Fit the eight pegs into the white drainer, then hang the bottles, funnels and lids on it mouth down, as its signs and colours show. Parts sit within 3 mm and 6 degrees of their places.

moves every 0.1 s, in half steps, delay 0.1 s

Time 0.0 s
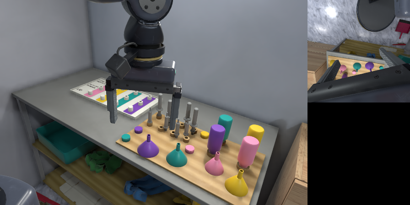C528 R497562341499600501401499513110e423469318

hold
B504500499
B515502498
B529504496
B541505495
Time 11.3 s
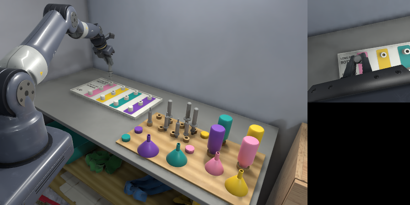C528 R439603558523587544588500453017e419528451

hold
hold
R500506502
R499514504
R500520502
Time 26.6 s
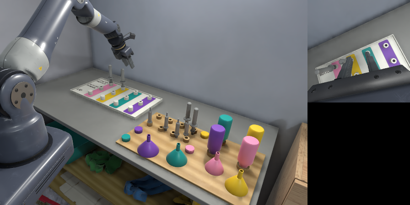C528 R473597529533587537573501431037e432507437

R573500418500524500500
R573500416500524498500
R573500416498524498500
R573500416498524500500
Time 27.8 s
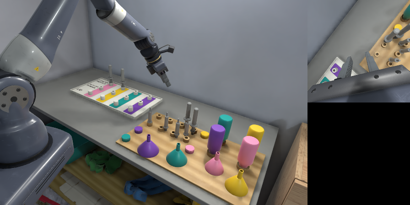C528 R522597475547587515529501404037e451494416

R571500415498524500500
R569500417500522500500
R563500426500520500500
R552502438498516500500
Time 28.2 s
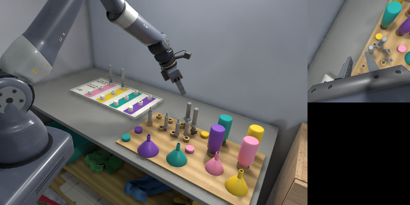C528 R537598457549587506512500401037e459495410

R534514458498512500500
R517524479
R506520493500502498500
hold
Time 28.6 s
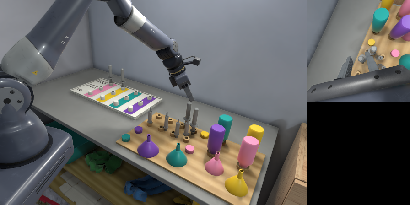C528 R544602450550587502505500400037e464497408

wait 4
R498498500
hold
hold
R498518500
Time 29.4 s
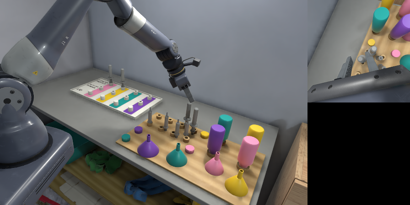C528 R544602450550586502505500400037e464497408

R498536500
R498546498
R498544498502500500500
R498538498
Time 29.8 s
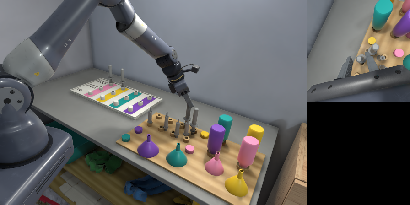C528 R544610450550587502505500400037e466501409

R500526500
R498512500
hold
hold
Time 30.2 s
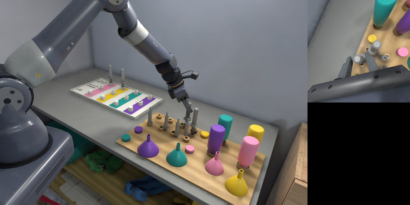C528 R544615450550587503504500400037e468504411

R500498500500500500463
hold
hold
R498498498
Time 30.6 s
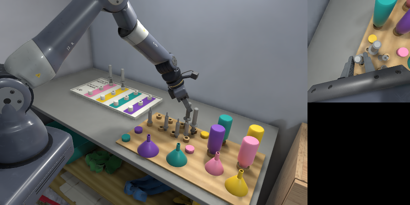C528 R544615450550587503505500400022e468504411

hold
hold
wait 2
R498482500
R498466502
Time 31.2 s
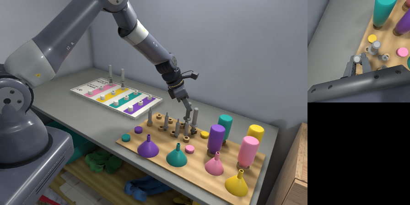C528 R544615450550587503505500400017e468504411

R487460514500496500500
R472464533500490500500
R453476557500484500500
R438486577500478500500
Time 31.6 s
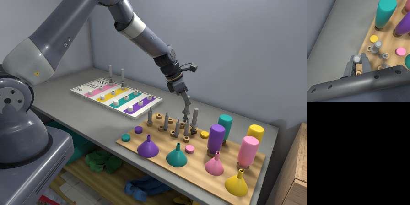C528 R540607455550587505510501400017e463499411

R433490584500476500500
R431492585500476500500
R432492586500476500500
R432492586502476500500
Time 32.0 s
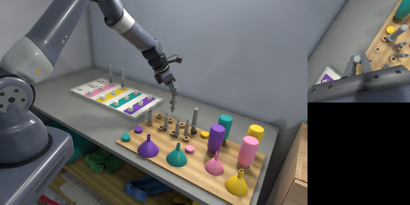C528 R527605471549587513525500403017e457498416

R432492586502476500500
R431494583500476500500
R431494583500476500500
R431492585502476500500
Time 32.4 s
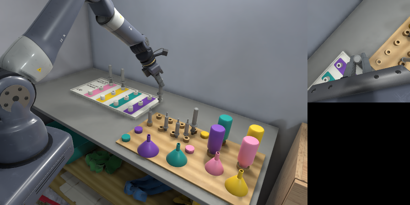C528 R512604490545587521542500409017e450500423

R432490586502476500500
R431492585500474500500
R431492581500476500500
R433492582502476500500
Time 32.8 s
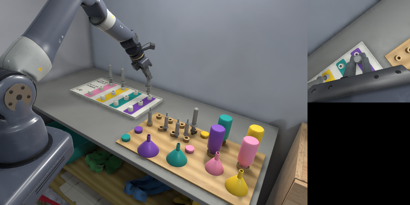C528 R497602510541587529559500419017e443503430

R436496580502478500500
R443502567500480500500
R459512546500486500500
R478520524502492500500
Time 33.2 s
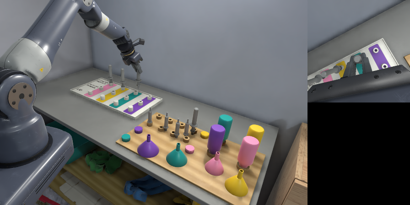C528 R483602527535587536571500430017e438509437

R492516509
hold
hold
hold
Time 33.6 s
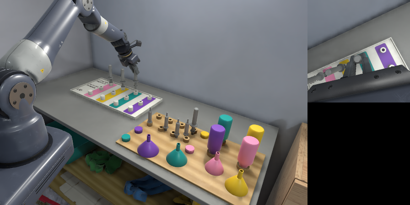C528 R480605530534586537574501432017e437512439

hold
hold
R503498497
hold
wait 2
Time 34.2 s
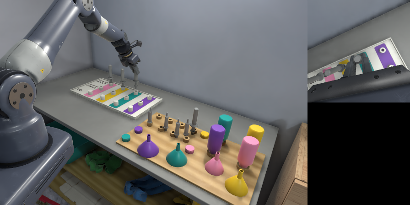C528 R480605530534586537574501432017e437512439

R500508498
R500520498
R500522498
R498520498
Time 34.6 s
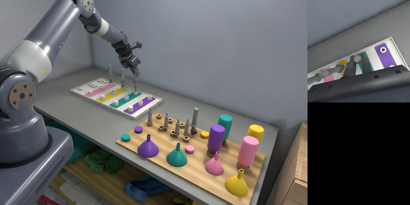C528 R480608530534586537574501432017e437513440

R498520498
R500526498
R500528498498500502500
R500526498
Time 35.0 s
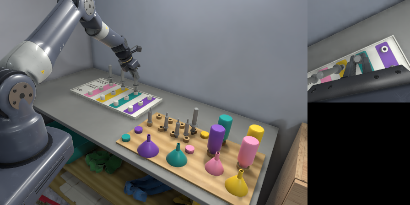C528 R480613530534586537574501432017e438515441

R500520498
hold
hold
R501508496
R501498496
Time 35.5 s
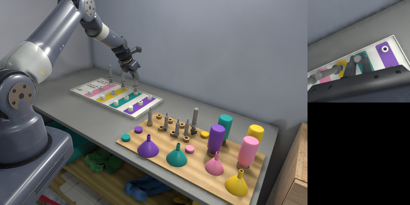C528 R480613530534586537574500432017e438517442

R501496496
R501496496500500500500
hold
hold
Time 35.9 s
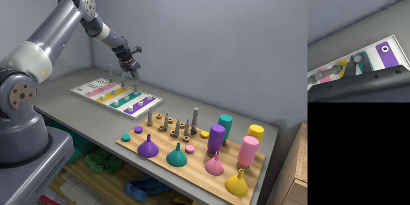C528 R480613530533587537574501433017e438516441

R500496498498500500520
hold
hold
hold
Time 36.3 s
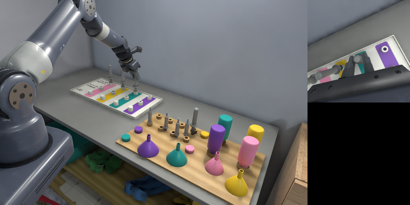C528 R481613530533587537574501433028e438516441

hold
hold
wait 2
R500472498
R500444498
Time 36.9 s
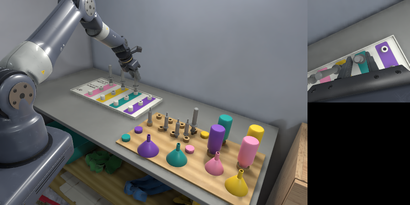C528 R480613530533587537574500433037e438516441

R501426496
R504428491500502500500
R518450475500506500500
R534476454500510500500
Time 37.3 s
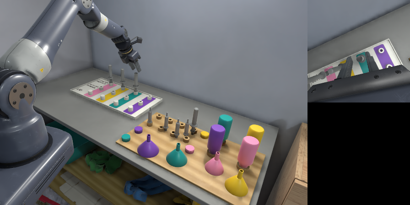C528 R481599530534587537573500432037e437509437

R551494433500514500500
R563498417500518500500
R566500410500518500500
R564500410500518500500
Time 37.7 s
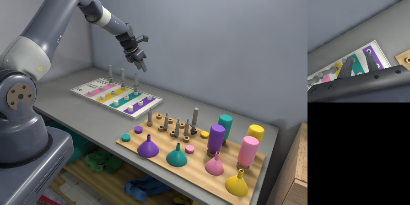C528 R491596516537587533566500425037e440502431

R564500410500520500500
R566500410500520500500
R566500410500520500500
R567500408498520500500
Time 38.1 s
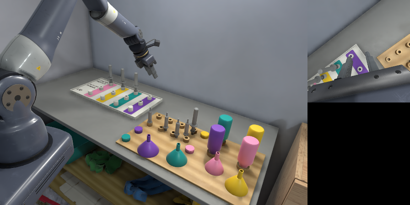C528 R505597497541587528555501416037e446496422

R564500410498518500500
R564500410500518500500
R564500411500520498500
R566500410500520498500
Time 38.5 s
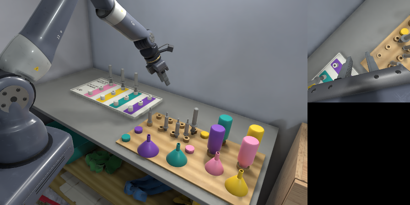C528 R520597478545587521543501409037e452493414

R564500411500518500500
R566500410500520500500
R564500410498520500500
R562500411498518500500
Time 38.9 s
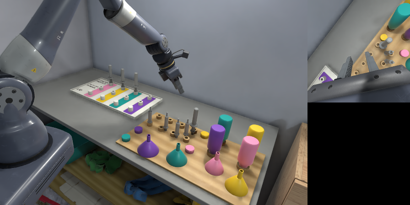C528 R535597458548587515529501404037e458492407

R558500420500516500500
R549504433500516500500
R532514454
R515524477498504498500
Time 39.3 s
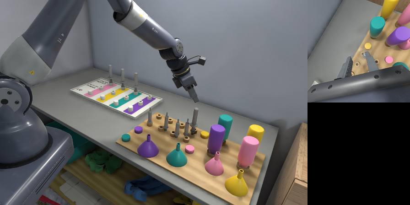C528 R547598441549587508516500401037e464493400

R504520493
R498508498500502500500
hold
hold
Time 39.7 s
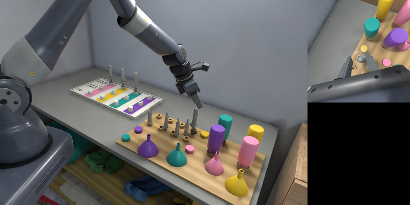C528 R550602438550587507514500401037e467495400

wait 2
R498498500
R496498501
hold
R498498500
hold
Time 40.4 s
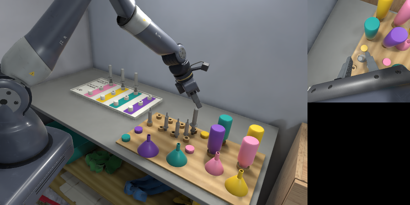C528 R549602438549587507514500401037e467495400

hold
R500518498
R502538498
R500546500
R498544500
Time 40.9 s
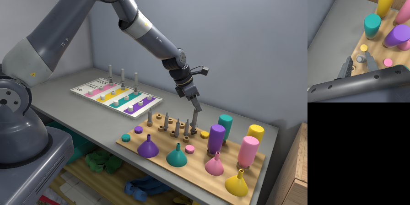C528 R550607438549587507514500401037e468497401

R498538500
R498526498
R498512500
hold
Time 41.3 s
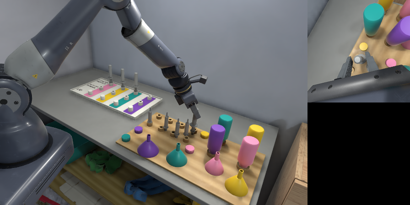C528 R550615438550587507514500401037e472502403

hold
R498498498500500500463
hold
hold
hold
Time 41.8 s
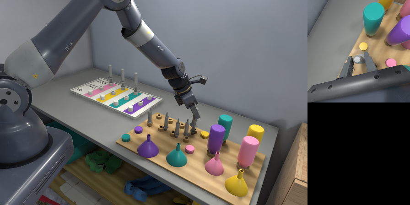C528 R550615438550587507514500401027e472502403

hold
hold
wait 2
R500482500
R497466503
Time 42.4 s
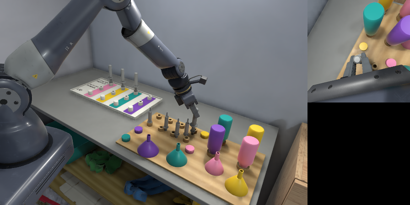C528 R550615438549587507514500401017e472502403

R488460518500496500500
R475466540502492500500
R460474563502486500500
R447484583500482500500
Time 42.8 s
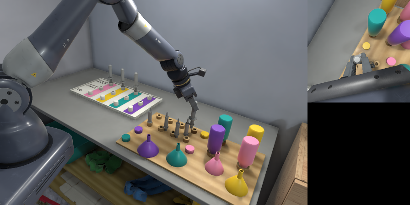C528 R546607444549587509518500402017e466498405

R441490596500480500500
R439492593500482500500
R439492593502482500500
R441490596502480500500
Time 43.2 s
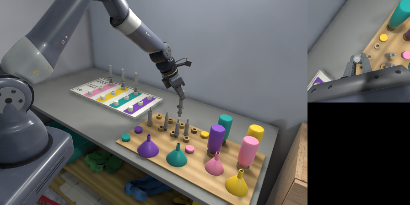C528 R535605462547587515530500405017e461497411

R441492596500480500500
R441492592500480500500
R439492593502480500500
R439492591502480500500
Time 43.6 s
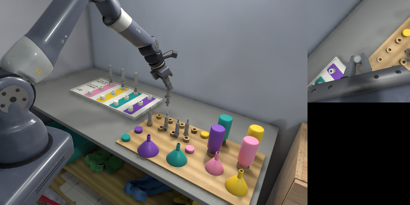C528 R522603483545587522544500410017e455499419

R441490594500480500500
R441492592500482500500
R445494586502482500500
R449500577502484500500
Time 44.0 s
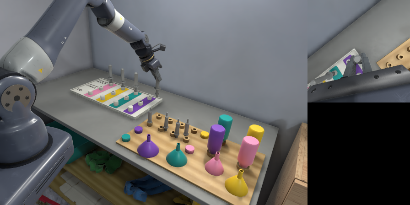C528 R509602504541587528556500417017e449503427

R464512554500488500500
R480522528
R494516511502498500500
hold
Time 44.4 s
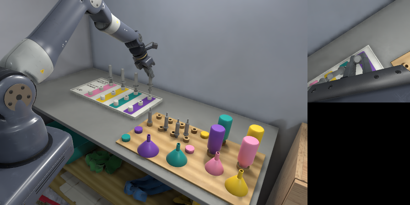C528 R501605516538587531563500423017e446509434

hold
hold
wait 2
R501498496
hold
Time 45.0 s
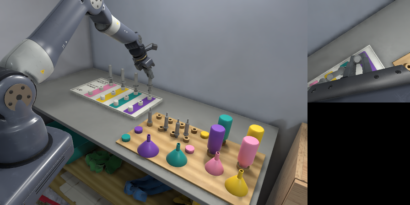C528 R501605517538587532563501423017e446509434

hold
hold
R498508498
R498518498
R500522498500500498500
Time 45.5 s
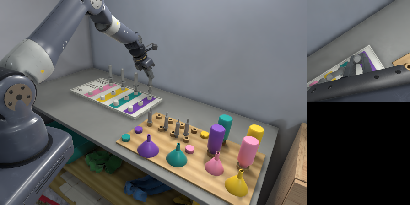C528 R501607516538587532564501423017e447510434

R500520498
R498520498
R498524498
R498528498
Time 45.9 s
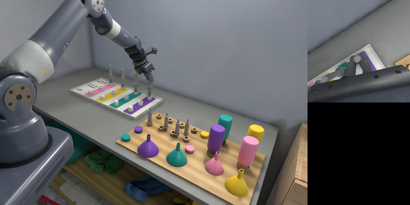C528 R501611516539586532564501423017e447512435

R498528498
R499520496
hold
hold
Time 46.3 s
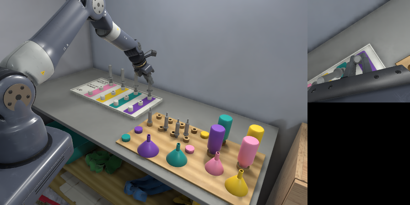C528 R501613516539586533563500423017e447514436

R500510498
R500498498
hold
R501496496
hold
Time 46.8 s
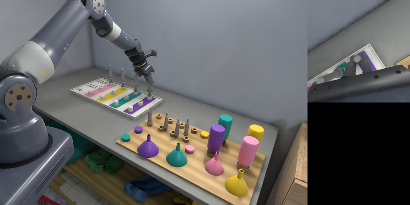C528 R501613516539586532563500423017e447513436

hold
R498496498500500500520
hold
hold
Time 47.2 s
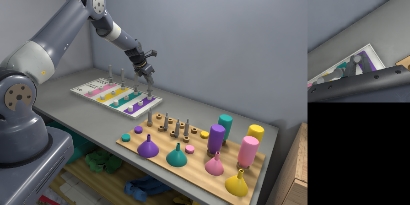C528 R501613516539586533564501423018e447513436

hold
hold
hold
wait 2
R500472498
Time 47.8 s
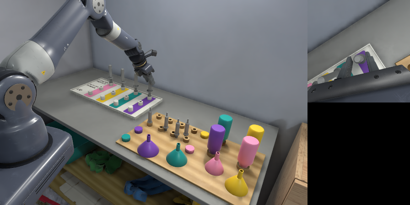C528 R501613516539586533564501423037e447513436

R500446498
R501430496
R500432492498500500500
R499454475498502502500
